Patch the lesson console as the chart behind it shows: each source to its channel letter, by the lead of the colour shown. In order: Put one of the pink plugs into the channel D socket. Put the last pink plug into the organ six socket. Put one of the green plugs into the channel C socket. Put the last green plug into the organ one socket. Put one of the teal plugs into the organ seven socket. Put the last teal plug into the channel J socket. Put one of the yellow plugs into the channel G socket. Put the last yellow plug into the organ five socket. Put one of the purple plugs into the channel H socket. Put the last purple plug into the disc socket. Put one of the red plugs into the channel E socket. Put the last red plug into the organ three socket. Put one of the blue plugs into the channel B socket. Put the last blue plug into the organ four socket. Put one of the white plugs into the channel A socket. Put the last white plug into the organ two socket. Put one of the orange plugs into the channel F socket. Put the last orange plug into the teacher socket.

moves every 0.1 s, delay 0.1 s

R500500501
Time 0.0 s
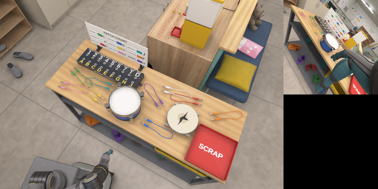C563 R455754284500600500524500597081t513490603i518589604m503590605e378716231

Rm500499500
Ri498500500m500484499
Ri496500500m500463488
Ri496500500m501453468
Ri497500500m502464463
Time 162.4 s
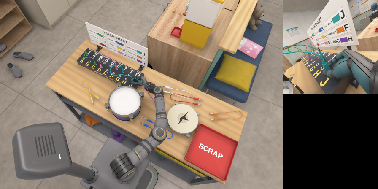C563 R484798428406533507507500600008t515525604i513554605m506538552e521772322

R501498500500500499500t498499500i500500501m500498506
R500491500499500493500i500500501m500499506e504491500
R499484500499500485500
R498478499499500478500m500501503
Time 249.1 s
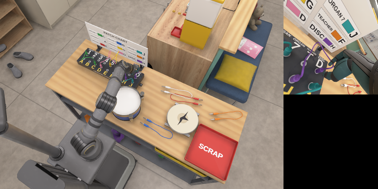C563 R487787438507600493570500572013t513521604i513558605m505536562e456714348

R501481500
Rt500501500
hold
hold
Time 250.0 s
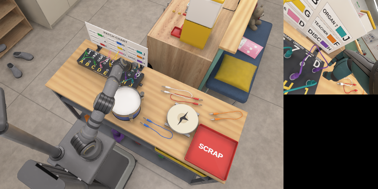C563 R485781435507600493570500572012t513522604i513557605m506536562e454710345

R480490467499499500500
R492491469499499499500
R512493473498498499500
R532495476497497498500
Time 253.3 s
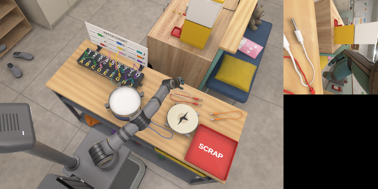C563 R573793413558580485524500597012t513522604i513557605m506536562e500735330

B500444500
B500453501
B500464501
B500477500
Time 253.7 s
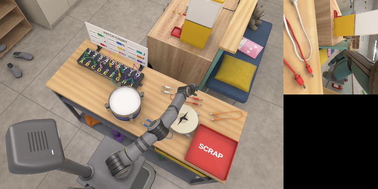C563 R594793401558580486524500597012t513522604i513557605m506536562e521735318

hold
hold
hold
R498506501 B500499500
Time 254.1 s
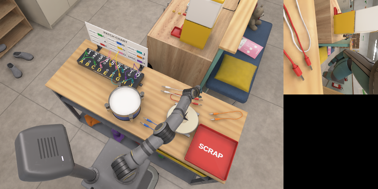C563 R599793398558580485524500597012t513522604i513557605m506536562e526735316

R497514501
R495520502
R495521502
R497515502
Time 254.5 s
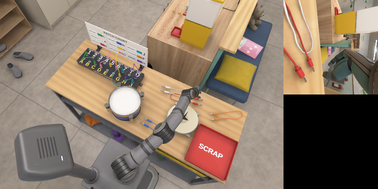C563 R598797399558580485524500597012t513522604i513557605m506536562e526736316

R499509501
hold
hold
hold
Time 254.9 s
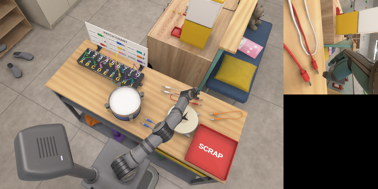C563 R597801399558580485524500597012t513522604i513557605m506536562e525737317

R500509500
R500519500500501500500
R499526500
R499528500
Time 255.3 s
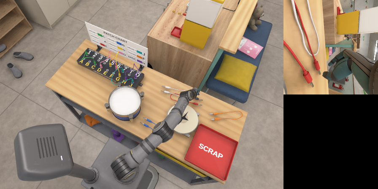C563 R597804399558580485525500597012t513522604i513557605m506536562e525739318

R499524500
R500520500
R500512500
R500506500
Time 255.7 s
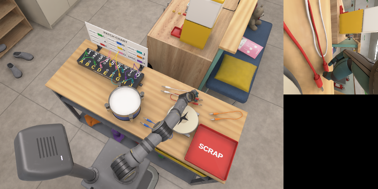C563 R597812399558580485525500597012t513522604i513557605m506536562e525743320

hold
hold
Rt500504500i500495500
hold
Rt500504500i500494500
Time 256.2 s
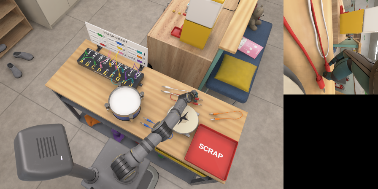C563 R597813399558580485525500597012t512522604i513557605m506536562e525744320

Rt500504500i501494500
Rt500504500i501494500
Rt500504500i501493499
Rt501500500i501495499
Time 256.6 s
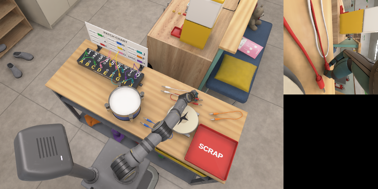C563 R597812400558580485525500597005t513527604i513552606m506536562e525744320

Rt501510497i502487496m500500499
Rt502520492i504479491m500500497
Rt503527488i505474486
Rm500500497
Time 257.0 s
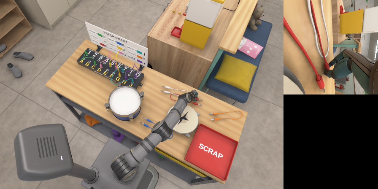C563 R597812400558580485525500597002t513528604i513549606m506536561e525744320

Ri505474486m500500497
Ri505474487
Rm500500497
hold
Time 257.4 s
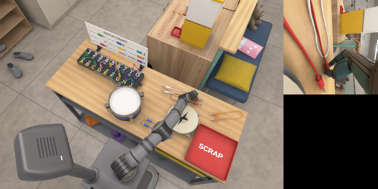C563 R597812399558580485525500597001t513529604i514549605m506537557e525744320

hold
R500493500m500500498
R500485500500500499500
R499474501t503523490i505476489m500501498
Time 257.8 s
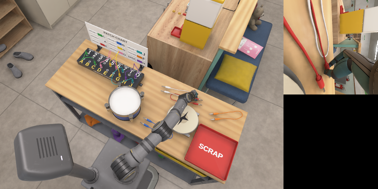C563 R597812399558580485525500597001t513529604i513549606m506537555e525744320

R496466501499500498500t502515495i503484494
R494457501499500496500t501512496i502487495
R491449502498499494500e492467493
R489442502498499493500m500500499
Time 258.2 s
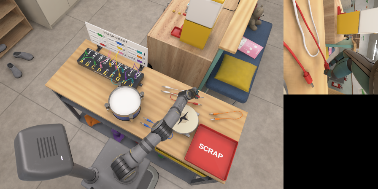C563 R596801400561578484525500597002t513528604i513549606m506538553e524737319

R486438503498498492500
R485436503498498491500
R483435504498498490500
R484434504498499490500
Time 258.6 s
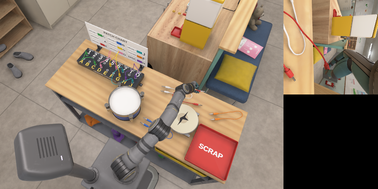C563 R592781401568572484523500597003t513528604i513549606m506538552e520725317

R484434504498499490500
R484434504499498490500
R484434504500498490500e485478491
R485434503501498490500
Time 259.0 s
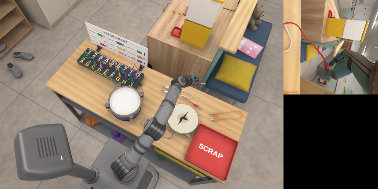C563 R587759402576563484521499598003t513528604i513549606m506538552e514716315

R487434503502498490500
R489435503504498490500
R491435503506498490500
R494436502508498490500
